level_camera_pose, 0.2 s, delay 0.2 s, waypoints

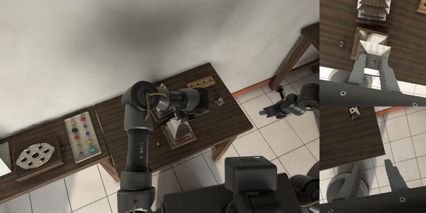R 506 1043 530, -13 93 33, 93 0 37, 44. L 98 1034 511, -12 95 28, 92 0 40, 25. Base. Camera 2095, -1 88 47, 100 2 0
R627761383487593533593500537044 L524758378488595528592500540025 B500500500

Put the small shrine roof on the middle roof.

R627761383487593534593500537044 L523762382488595528592500538000
